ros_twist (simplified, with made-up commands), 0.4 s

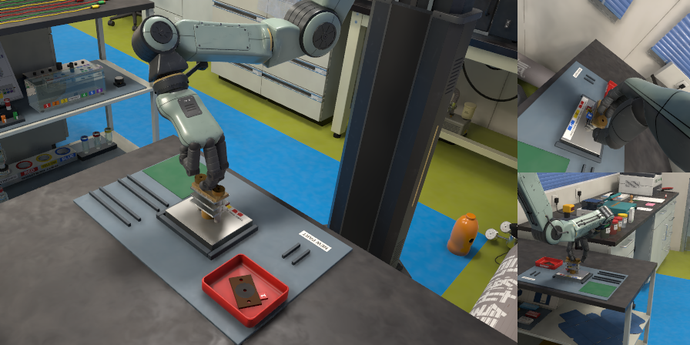R 579 -18 113, 1 0 -100, 7 100 0, 34, tips 20 30 148, 31 83 150, 8 83 149, -13 48 80. Base. Camera 1066 585 641, -61 -57 -56, -71 70 8

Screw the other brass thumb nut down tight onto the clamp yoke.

twist: {linear: {x: 0.002, y: 0.004, z: 0.002}, angular: {x: 0.00, y: 0.00, z: 0.60}}
gripper: {position: 0.034}
thumb: {thumb_x: 0.000, thumb_y: 0.000, thumb_z: 0.000}
index: {index_x: 0.000, index_y: 0.000, index_z: 0.000}
middle: {middle_x: 0.000, middle_y: 0.000, middle_z: 0.000}
ring: {ring_x: 0.000, ring_y: 0.000, ring_z: 0.000}
cmd_vel: {linear: {x: 0.000, y: 0.000}, angular: {z: 0.000}}
